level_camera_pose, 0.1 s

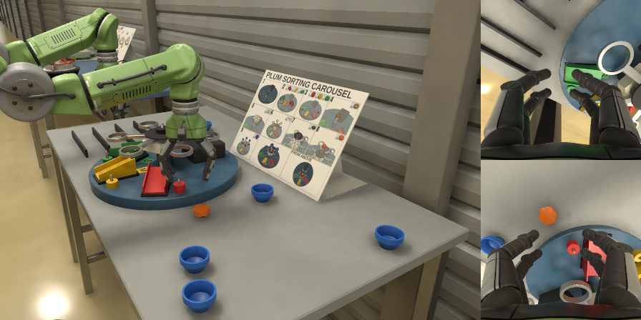R -125 389 853, -1 100 0, -100 -1 -4, 67, tips 18 -41 146, 18 41 147, -18 41 147, -18 -41 146. L -395 326 1188, 0 100 0, 89 0 -46, 31, tips 19 24 147, 18 -23 146, -18 -24 147, -18 23 147. Base. Camera 489, 0 39 92, 100 0 0
R469597463499600500400499496067t500500500i500500500m500500500r500500500 L401581547500600500589500454031t500500500i500500500m500500500r500500500 B500500500

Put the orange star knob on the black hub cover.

R475605457500600500402500481066 Lt500501500
